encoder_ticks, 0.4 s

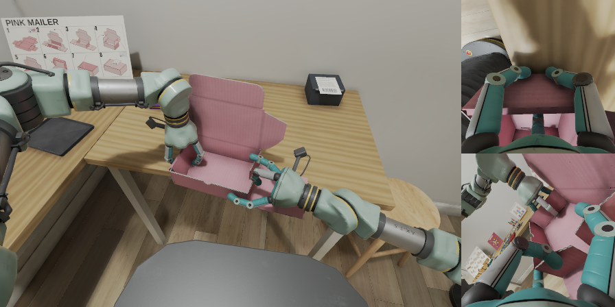R joints 42 43 -74 117 -132 1 -7, 443 30 891, 35 94 -3, 16 -9 -98, 96, tips 0 27 97, 65 31 146, -59 35 147. L joints 91 37 -105 95 -117 89 49, 521 204 819, 0 0 -100, 95 31 0, 31, tips 0 23 146, 20 -11 146, -22 -12 147. Torso joints 306. Base. Head 8 48. Camera 101 11 1339, 66 9 -75, 14 -99 0
2529,2533,1208,3379,548,2059,1966,96,0,27,97,65,31,146,-59,35,147,3081,2474,852,3127,714,3065,2606,31,0,23,146,20,-11,146,-22,-12,147,306,0,0,2048,2139,2595

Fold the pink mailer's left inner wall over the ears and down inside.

2531,2533,1199,3372,560,2052,1978,94,0,27,99,61,43,147,-55,31,146,3078,2472,850,3126,712,3065,2607,32,0,24,146,20,-11,146,-22,-14,148,305,0,0,2048,2140,2595
